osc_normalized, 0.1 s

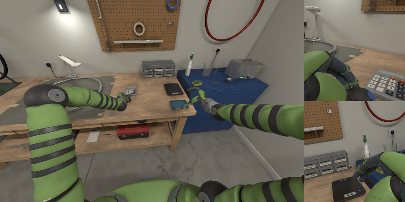R 546 -290 1082, 61 43 -67, 76 -54 35, 118, tips 15 -28 141, 23 110 144, 6 110 144. L 786 147 922, 63 -27 -73, -66 -67 -33, 33, tips 14 -15 148, 23 -63 144, 6 -64 143. Camera 56 -9 1515, 75 -8 -66, -10 -99 0

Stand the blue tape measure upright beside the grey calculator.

[0.000, 0.000, 0.000, 0.000, 0.000, 0.000, -1.00, 0.000, 0.000, 0.000, 0.000, 0.000, 0.000, 0.000, 0.000, 0.000, 0.005, -0.007, 0.043, 0.000, 0.000, 0.000, 0.69, 0.000, 0.000, 0.000, 0.000, 0.000, -0.006, 0.000, 0.000, 0.000]
